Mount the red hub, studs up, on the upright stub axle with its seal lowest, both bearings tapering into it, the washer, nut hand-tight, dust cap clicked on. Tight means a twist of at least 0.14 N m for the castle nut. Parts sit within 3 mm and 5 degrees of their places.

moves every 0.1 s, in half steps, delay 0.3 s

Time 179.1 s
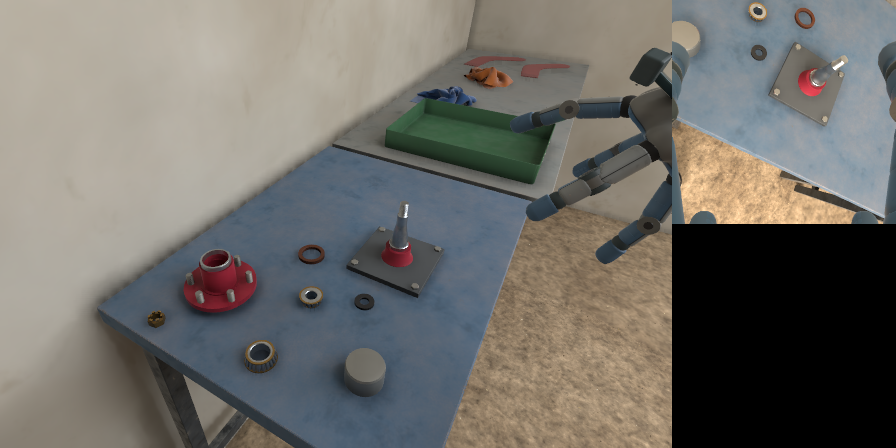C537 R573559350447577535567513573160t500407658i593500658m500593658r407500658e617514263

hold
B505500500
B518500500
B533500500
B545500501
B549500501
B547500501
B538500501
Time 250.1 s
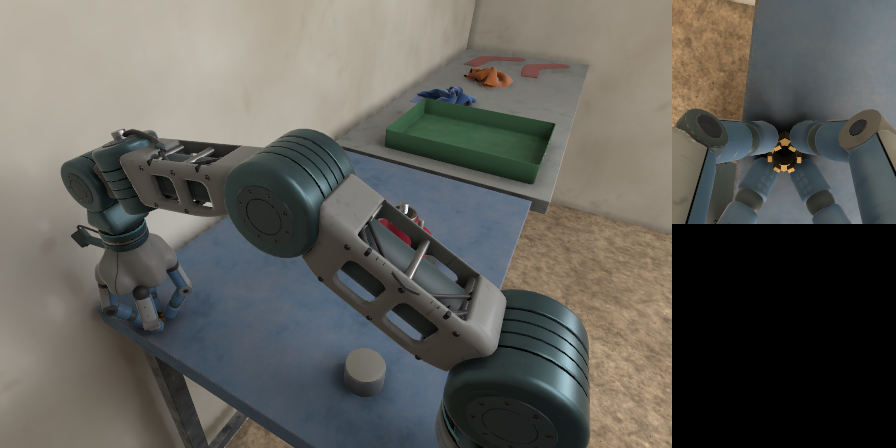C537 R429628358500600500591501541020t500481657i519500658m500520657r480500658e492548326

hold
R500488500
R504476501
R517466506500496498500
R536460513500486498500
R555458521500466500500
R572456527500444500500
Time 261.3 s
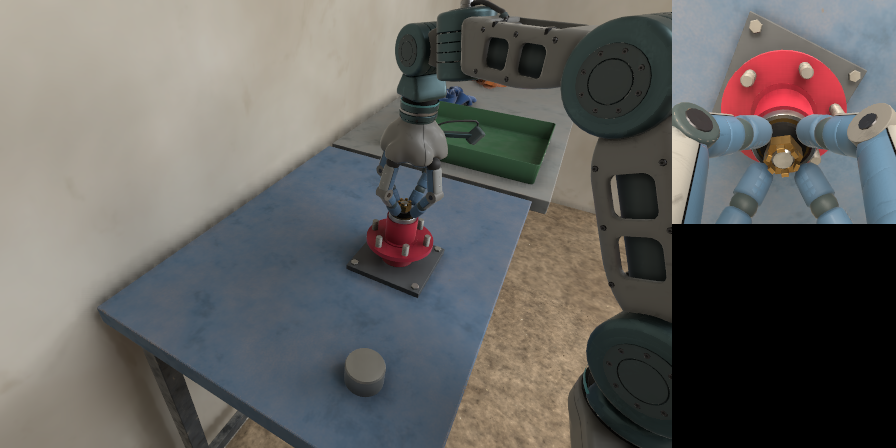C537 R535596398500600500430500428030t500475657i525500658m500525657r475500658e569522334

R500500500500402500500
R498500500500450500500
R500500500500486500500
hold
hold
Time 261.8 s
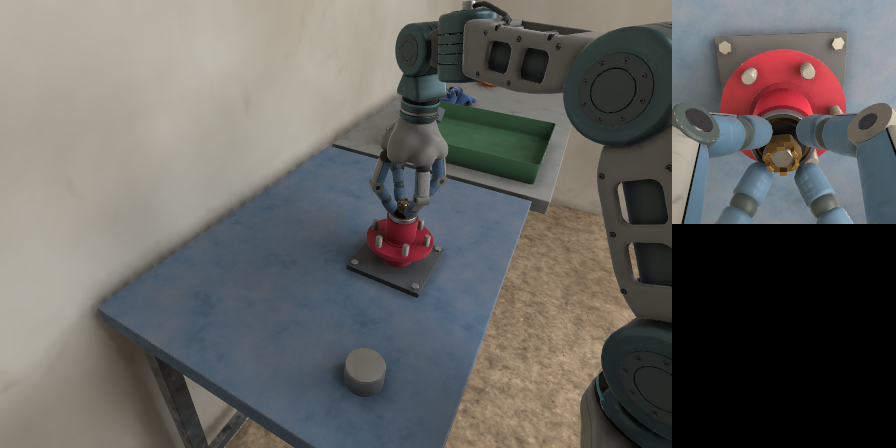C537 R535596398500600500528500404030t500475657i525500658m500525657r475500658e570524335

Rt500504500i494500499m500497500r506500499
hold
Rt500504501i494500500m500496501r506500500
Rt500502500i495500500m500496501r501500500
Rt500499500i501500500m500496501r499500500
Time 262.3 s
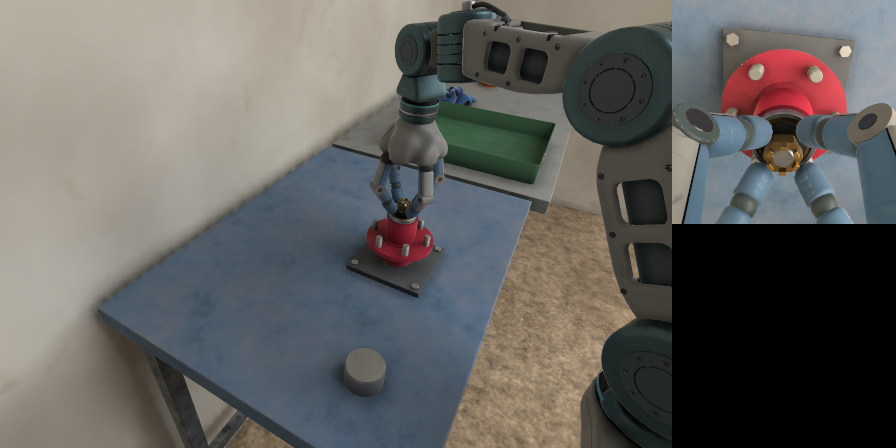C537 R535596398500600500534500406029t500476657i524500658m500524657r476500658e570524335

Ri501500499m500495500
Rt500504499i495500498m500497498r505500498
Rt500508497i488500495m500491495r512500495
Rt500512495i483500493m500486492r517500493
Rt500508497i487500495m500489495r512500495
R500500500500522500500m500489495
R500500500500568500500
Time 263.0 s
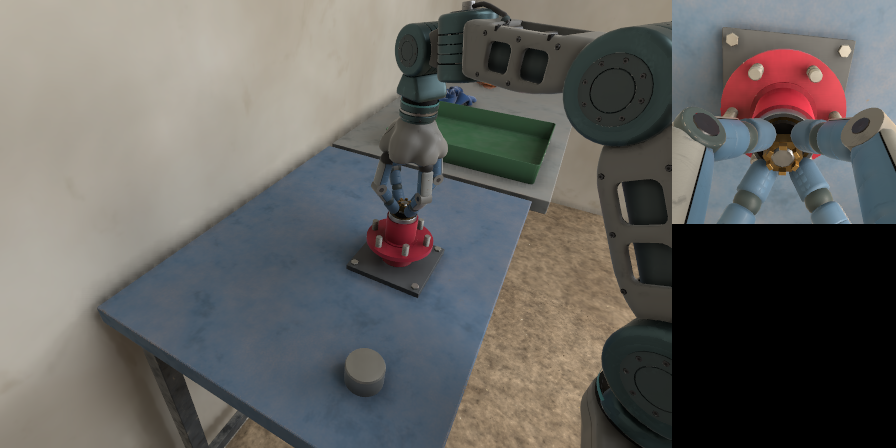C537 R535596398500600500534500406020t500479658i520500657m500519657r479500657e570524335

R500500500500604500500t500508496i487500494r512500494
R500500500500618500500t500509496i486500493m500487494r514500494
R500500500500620500500t500510495i484500492m500486493r515500493
R500500500500622500500m500485492r516501492e498498500
R500500500500622500500t500510495i483501492r516501492
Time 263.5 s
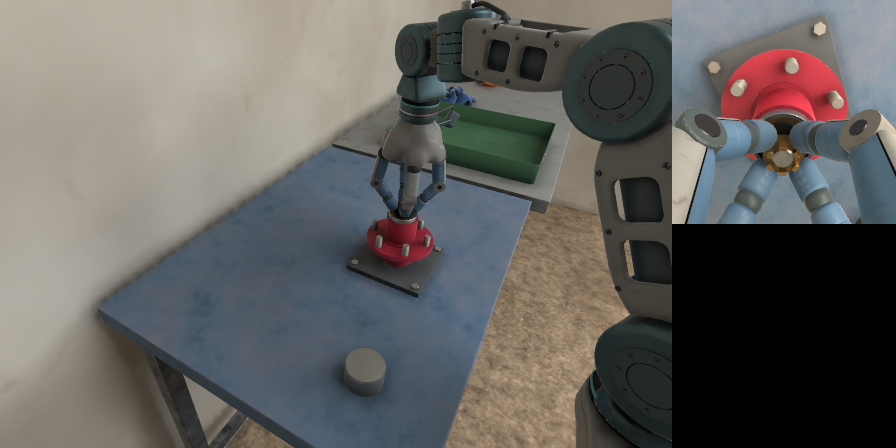C537 R535596398500600500480500402020t500480657i519500658m500519657r480500658e569523334

R502500500500620500500r516501492
R502500500498620500500i483501491r516501492
R502500500498620500500
R502500500500620500500e498498500
R502500499500620500500
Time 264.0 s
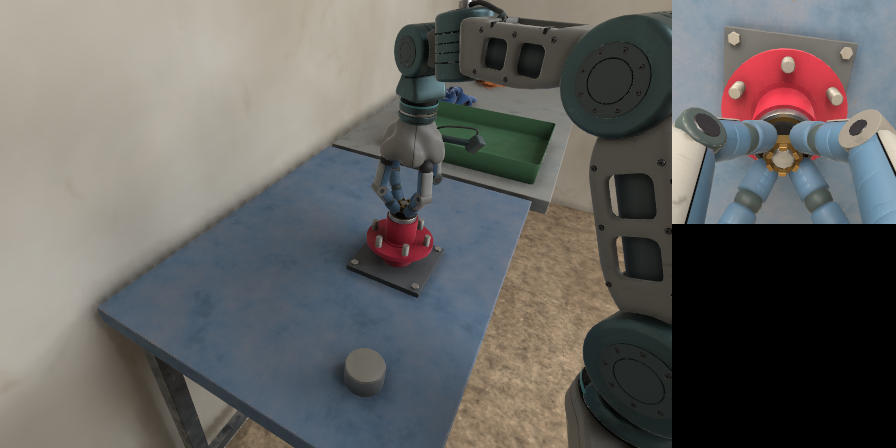C537 R535597398500600500403500474020t500480657i519500658m500519657r480500658e568522334

R502500499500620500500i483501492r516501493
R502500499500620500500i483501492m500486493r516501492
R502500499500620500500i483501492m500485493r516501492
R502500499500620502500i483502491r516502492
R502500499498620501500i483502491r516502492
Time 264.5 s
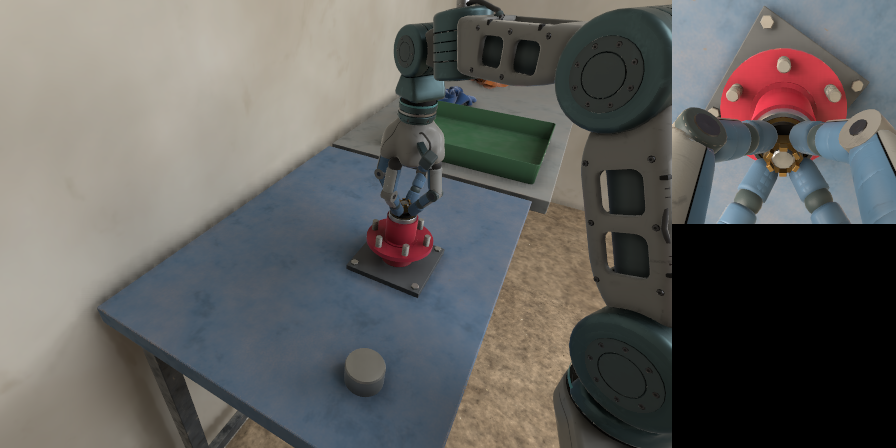C537 R535597398500600500434500575020t500480657i519500658m500519657r480500658e567521334

R500500498498620500500i483502491r516502492e496498499
R500500498500620500500i483502491r516502492
R500500498500620500500i483502491r516502492
R500500498500620500500i483502491m500486493r516502492
R500500498500620500500i482502491r516502492
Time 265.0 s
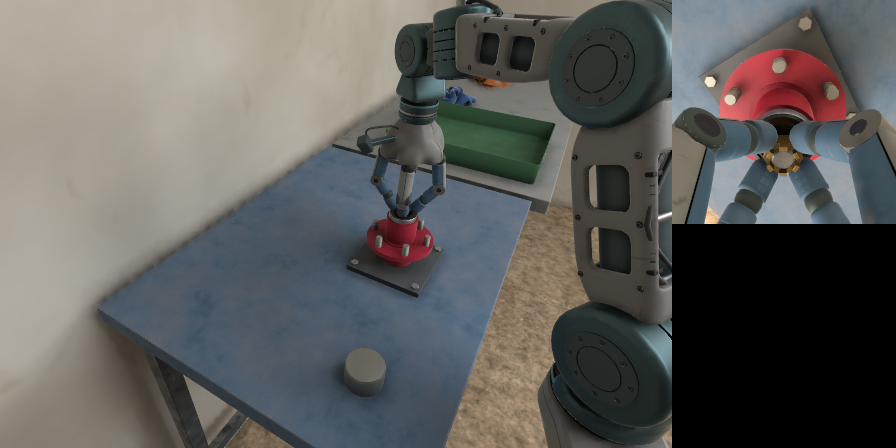C537 R535597398500600500538500593020t500480657i519500658m500519657r480500657e565519333

R500500498500620500500i483502491r516502492
R500500498500620500500i483502491r516502492
R500500498500620500500i483502491r516502492e493498496
R500500498500620500500i483502491r516502492
R500500500500598500500i482503491r516503492
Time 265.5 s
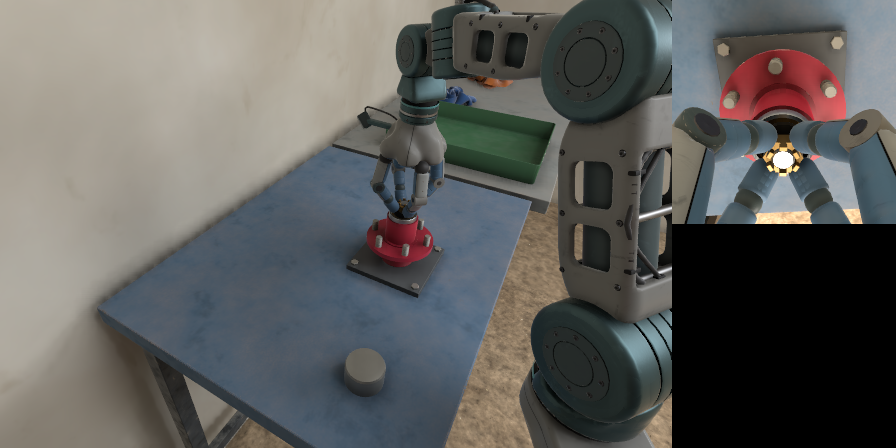C537 R535597398500600500600500508020t500480657i519500658m500519657r480500657e562518332

R500500500500552500500i483503491r516503492
Ri483503491r516503492
Rt500508496i485503492m500488494r514503493
Rt500507498i487502494m500490496r511502495
Rt500504499i493501497m500495498r506501498
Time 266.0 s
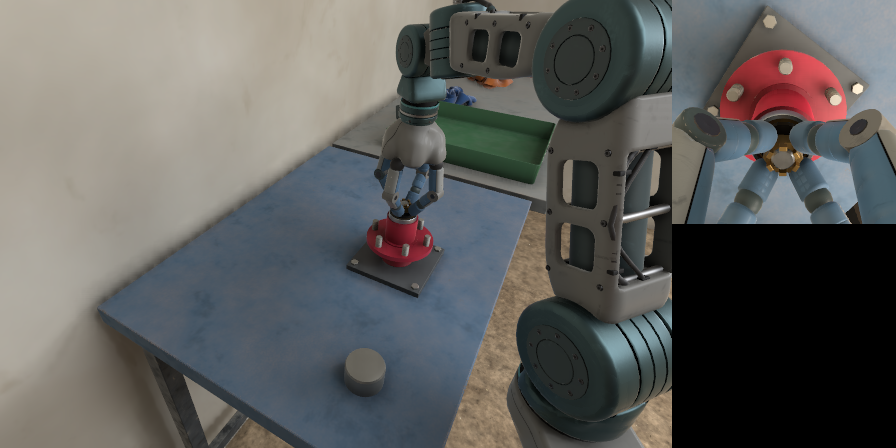C537 R535597398500600500576500435020t500480657i519500657m500519657r480500657e559518331

Rt500501500i499500500m500499500r501500500
Rt500498500i502500500m500502500r498500500
R500500500t500496499i504500499m500504499r496500499
Rt500496499m500504499
Ri503500500
Rt500499500i503500500m500503500
Rr499500500
R500500500500478500500
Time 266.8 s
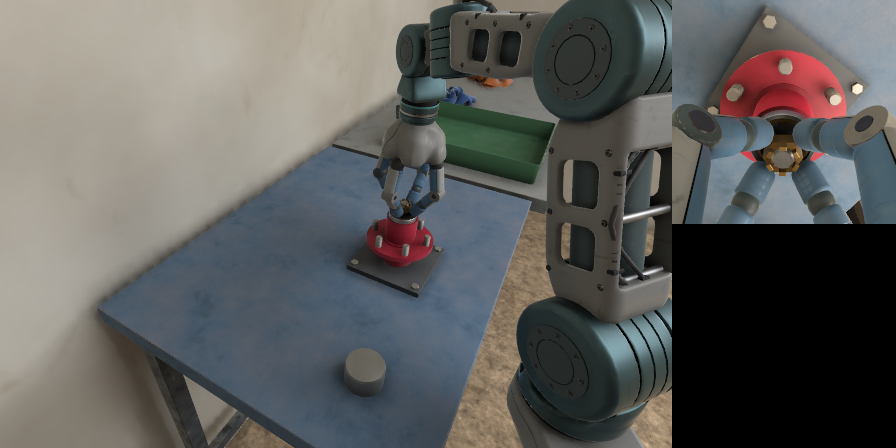C537 R535597398500600500576500435027t500476657i523500657m500522657r476500657e559518331

R500500500500432500500
R500500500500396500500
R500500500500382500500
R500500500500380500500e517506506
R500500500500380500500
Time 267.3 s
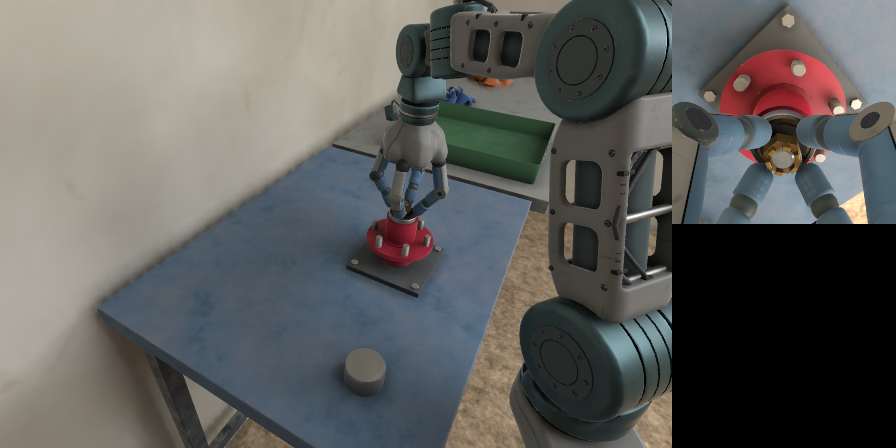C537 R535597398500600500593500463031t500475657i526500657m500525657r475500657e560518331

R500500500500380500500
R498500500500380500500
R500500500500380500500
R502498500500380500500
R500498500500380500500
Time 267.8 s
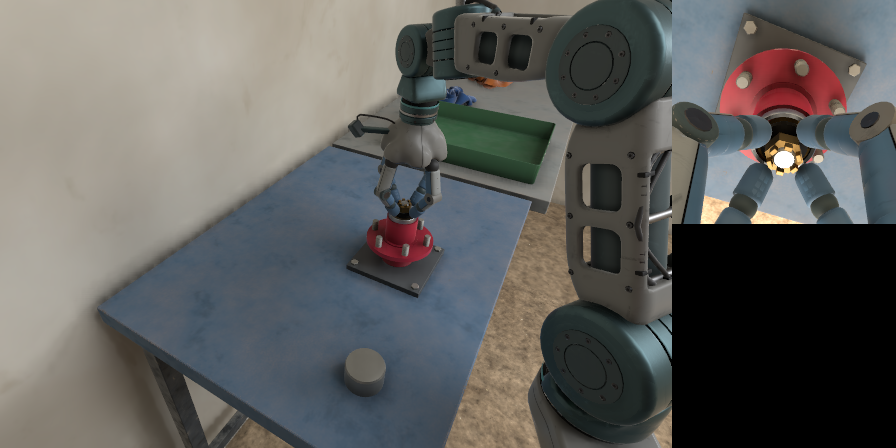C537 R535597398500600500575500567031t500475657i526500657m500525657r475500657e563519332

R498500500500380500500e513508507
R500502500500380500500
R502500500500380500500
R498500500500380500500
R498500500500380498500
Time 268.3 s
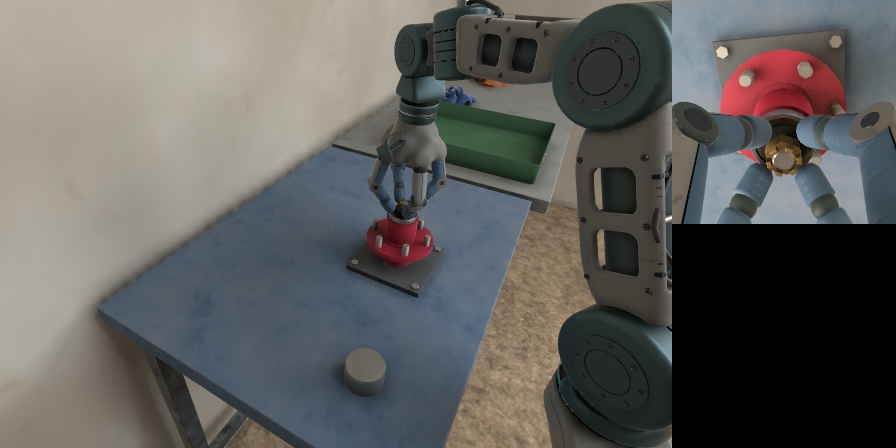C537 R535597398500600500473500596031t500475657i526500657m500525657r475500657e565520333

R500500500500380498500
R500500500500382500500
R500500500500382500500
R502500500500380500500e510508502
R500500498500380500500
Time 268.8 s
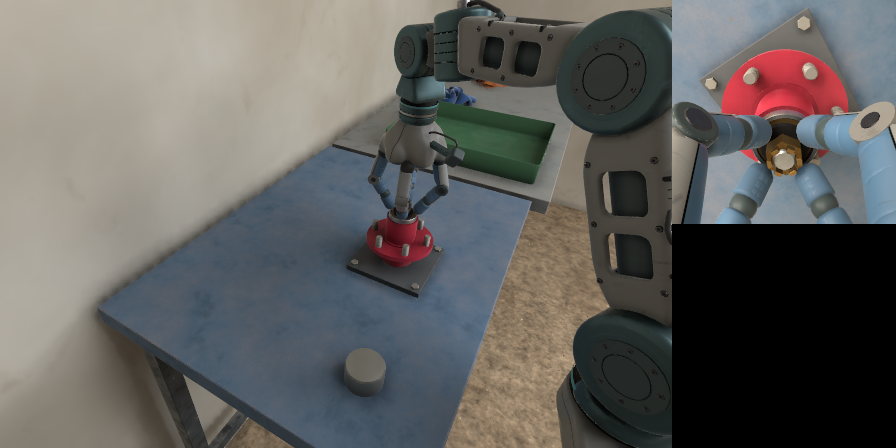C537 R535597398500600500402500519031t500475657i526500657m500525657r475500657e567521334

R500500498500380500500
R498500500500380500500
R500500502500380500500
R500500500502380500500
R500498500502380500500
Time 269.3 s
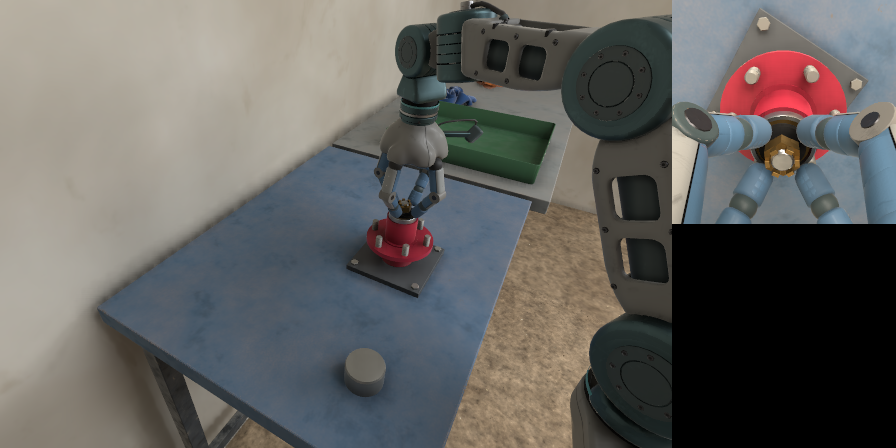C537 R535597397500600500439500421031t500475657i526500657m500525657r475500657e569523334

R500498500500402500500
R500500500500450500500
R500500500500486500500
hold
R500500500
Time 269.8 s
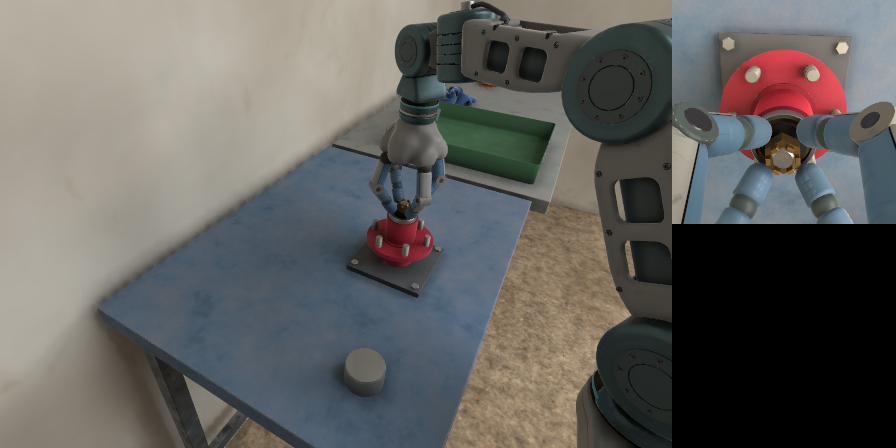C537 R535597398500600500532500405031t500475657i526500657m500525657r475500657e569523335

Rt500504500i496500500m500496500r504500500
hold
Rt500504500i496500500m500496500r504500500
Ri496500500m500496500r504500500
Rt500499500i496500500m500496500r504500500
Ri495500500m500498500r499500500
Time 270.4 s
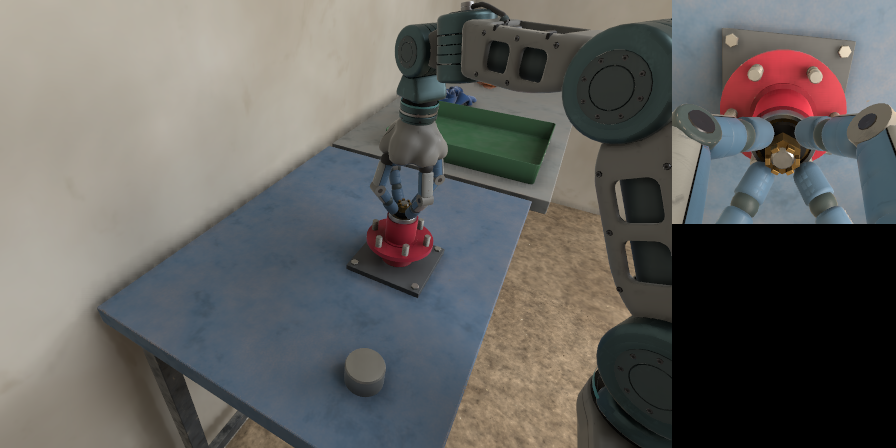C537 R535597398500600500534500406026t500477657i523500657m500523657r477500657e569523335

Rt500504499i496500498m500496498r505500498
Rt500508497i490500495m500490495r511500495
Rt500508497
Ri490500495
R500500500500522500500e504504501
R500500500500568500500r510500495
R500500500500604500500m500490495r511500495
R500500500500618500500t500507497i489500494m500488494r512500494
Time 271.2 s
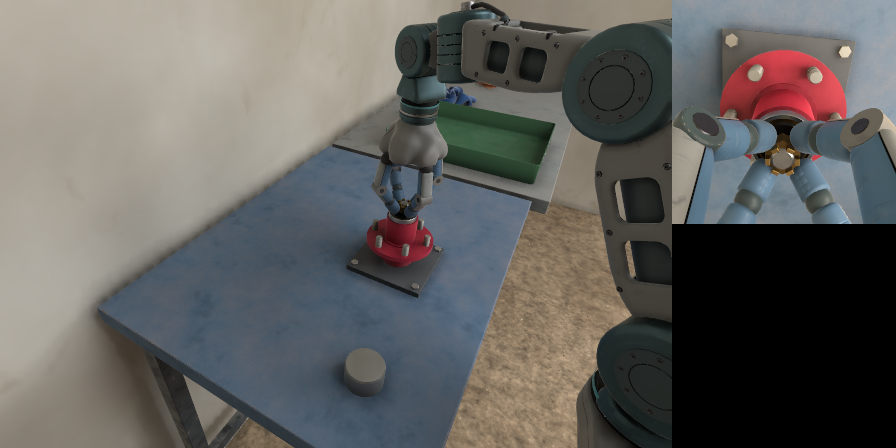C537 R535597398500600500533500406021t500479657i519500657m500519657r480500657e569523335

R500500500500622500500t500508496i487500493m500487493r514500493
R500500500500622500500t500509496i486500493m500486493e496498501
R500500500500620500500
R502498500500620500500
R502500500498620500500
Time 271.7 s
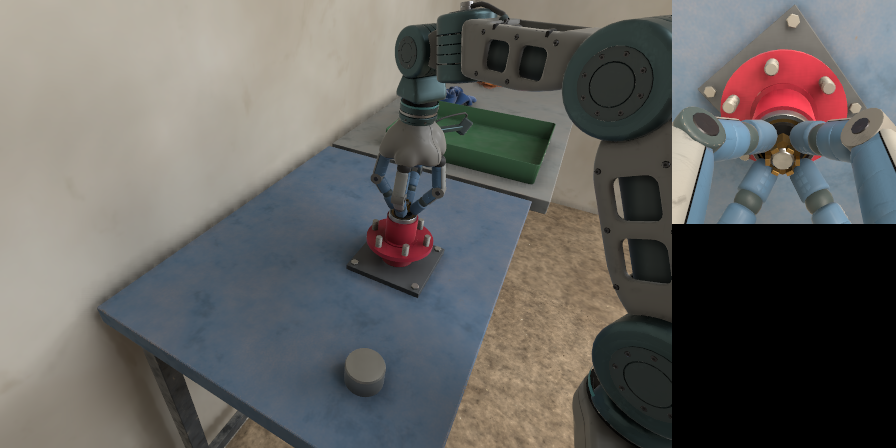C537 R535597398500600500449500414020t500480657i519500657m500519657r480500657e569522334

R502500500498620500500
R502498500500620500500e498500501
R502498500500620500500
R502500499500620500500
R502500499500620500500
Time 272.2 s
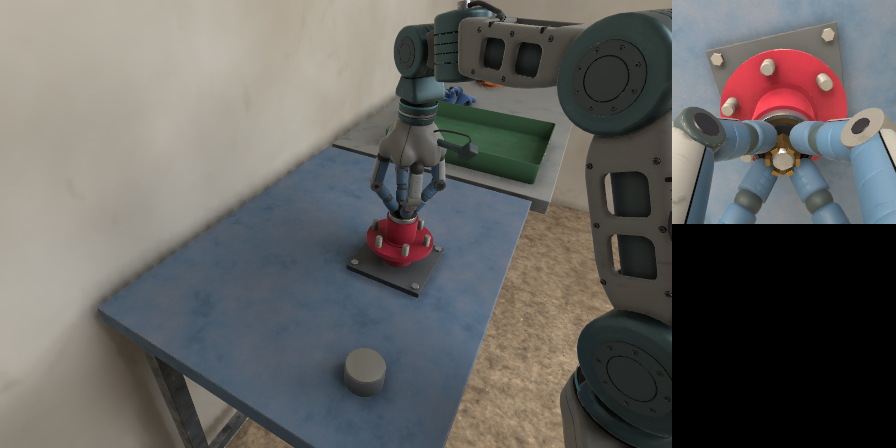C537 R535597398500600500400500507020t500480657i519500657m500519657r480500657e567521334

R502498499500620500500
R502498499498620501500
R502500499500620502500
R502500499500620500500i487501493m501486493r514501493
R502498499500620500500e497498497
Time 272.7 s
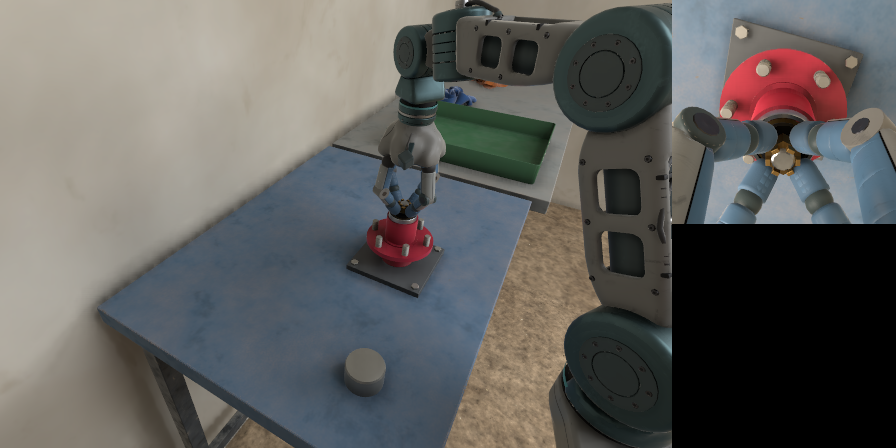C537 R535597398500600500462500592020t500480657i519500657m500519657r480500657e566520333

R502498499500620500500
R500498498500620500500i487501494m501487493r514501493
R500500498500622500500i486501493m501487493r514501493
R500500498500620500500i487501494m501487494r514501493
R500498498500620500500i487501494m501487494r514501493
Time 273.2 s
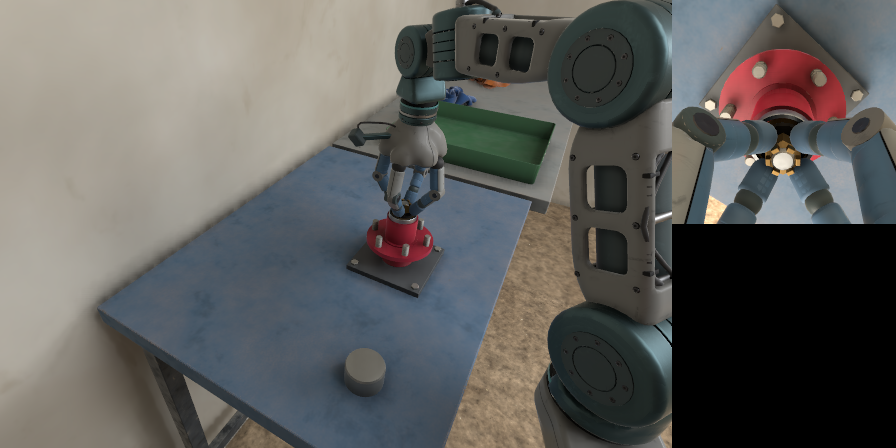C537 R535597398500600500566500575020t500480657i520500657m500519657r480500657e564519333

R500498498500620500500i487501494m501487494r514501493e493496494
R500500498500620500500i487501494m501487494r514501493
R500498498500598500500i487502494m501487494r514502493
R500498500500552500500i487502494m501487494r514502493
Ri487502494m501487494r514502493
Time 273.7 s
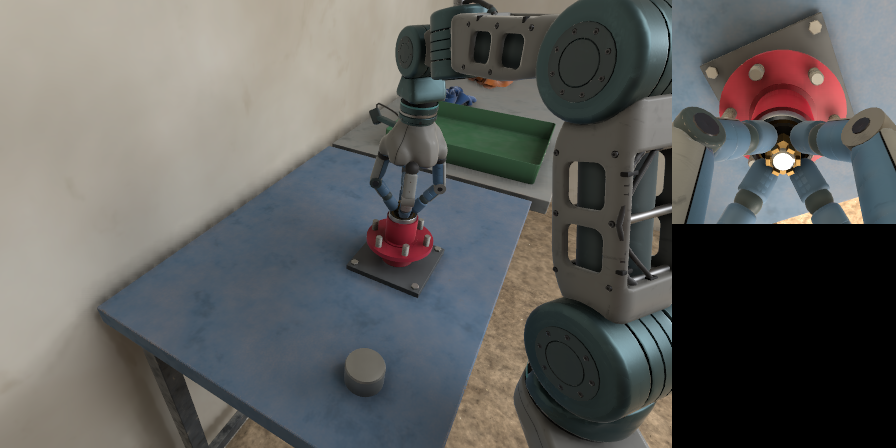C537 R535597398500600500597500474020t500480657i520500657m500519657r480500657e561518331

Ri487502494m501487493r514502493
Ri487502494m501487493r514502493
Ri487502494m502487493r514502493
Ri487502494m502487494r514502493
Ri487502494m502487494r514502493
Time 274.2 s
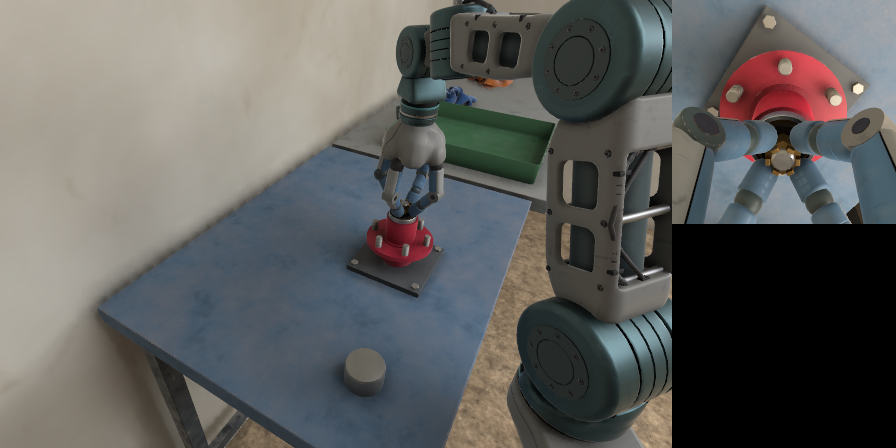C537 R535597398500600500576500435020t500480657i519500657m500519657r480500657e559518331

Ri487502494m502487494r514502493
Ri487502494m502486493r514502493
Ri487502494m502486493r514502493
Ri487502494m502486493r514502493
Rt500507496i490502495m501489494r512502494
Rt500503499i496501498m501496498r504501498
Rt500499500i501500500m500501500r499500500
Rt500497500i503500500m500503500r497500500
R500498500t500496500i504500500m500504500r496500500
hold
Ri503500500m500503500
Rt500499500i502500500r498500500
R500500500500494500500t500499500i502500500m500502500
R500500500500456500500
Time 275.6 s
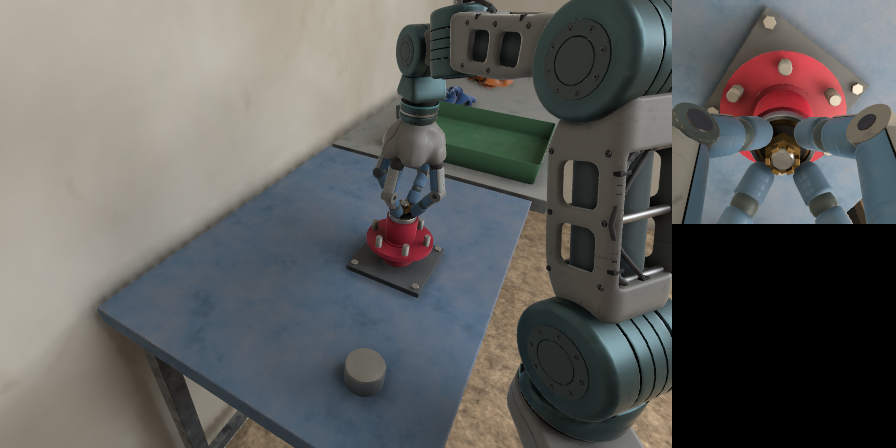C537 R535597398500600500576500435029t500475657i524500657m500524657r476500657e559518331

R500500500500410500500
R500500500500386500500
R500500500500380500500e518504504
R500500500500380500500
R500500500500380500500
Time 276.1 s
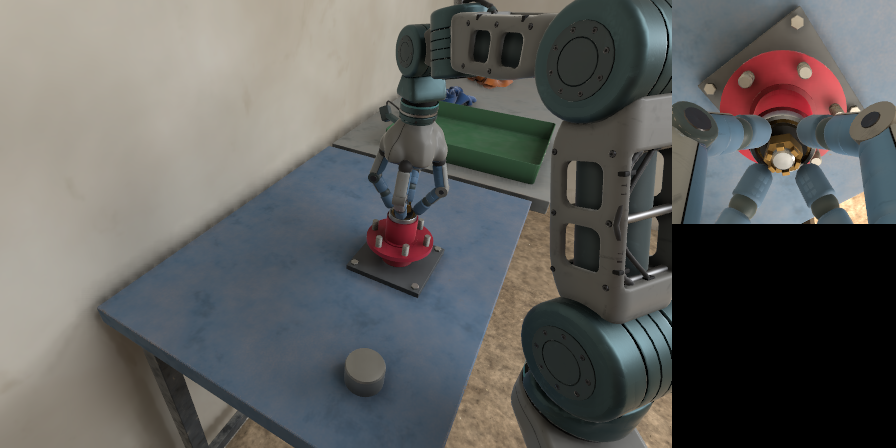C537 R535597398500600500596500473032t500474657i526500657m500526657r474500657e560518331

R500500500500380500500
R500500500500380500500
R500498500500380500500
R500498500500380500500e515506506
R500500500500382500500
